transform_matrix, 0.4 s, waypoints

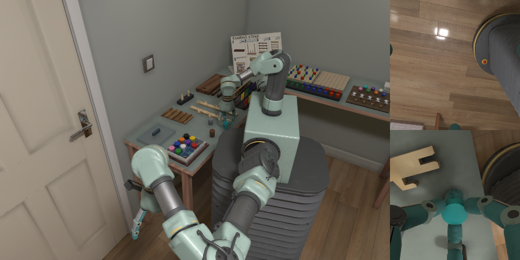R 240 -457 47, 0 0 -100, -39 92 0, 25, tips 0 -21 146, 18 10 146, -18 10 146. L 307 402 266, 0 0 -100, 35 -94 0, 142, tips 0 82 147, 71 -41 147, -71 -41 147. Base. Camera 70 852 966, 21 -77 -60, -97 -25 -2
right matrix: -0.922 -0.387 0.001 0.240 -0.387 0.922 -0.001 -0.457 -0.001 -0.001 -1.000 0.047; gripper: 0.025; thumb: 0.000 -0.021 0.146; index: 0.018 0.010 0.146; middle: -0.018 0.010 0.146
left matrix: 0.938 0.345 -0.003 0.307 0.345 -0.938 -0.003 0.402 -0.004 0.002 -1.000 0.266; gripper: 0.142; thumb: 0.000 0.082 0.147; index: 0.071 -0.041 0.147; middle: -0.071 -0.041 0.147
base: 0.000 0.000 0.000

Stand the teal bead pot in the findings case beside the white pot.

right matrix: -0.930 -0.368 0.000 0.257 -0.368 0.930 -0.002 -0.425 0.000 -0.002 -1.000 0.104; gripper: 0.010; thumb: 0.000 -0.013 0.143; index: 0.007 0.004 0.142; middle: -0.007 0.004 0.142
left matrix: 0.938 0.345 -0.003 0.306 0.345 -0.939 -0.003 0.402 -0.004 0.002 -1.000 0.266
